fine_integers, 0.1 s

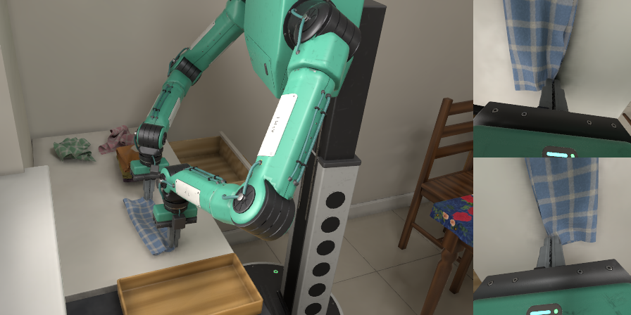R 442 -83 800, 7 2 -100, 97 23 8, 2. L 391 155 796, 6 1 -100, -98 -17 -6, 2. Base. Camera 506 1152 1633, -24 -84 -49, -97 23 7
44247,-8327,79992,19173,24320,1007,175,39148,15487,79594,-23618,19966,-606,236,0,0,0

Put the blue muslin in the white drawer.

44643,-8442,80618,19351,24191,812,0,39628,15545,80576,-23628,19964,-591,194,-16,-1,-3
